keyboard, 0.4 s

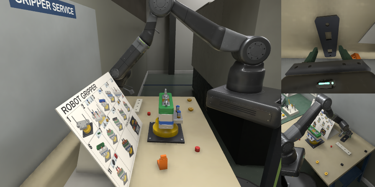R -196 389 905, -42 91 -3, 7 0 -100, 72. Base. Camera 1201, -1 32 95, 100 3 0

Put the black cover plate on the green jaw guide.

> a1 f4 s3
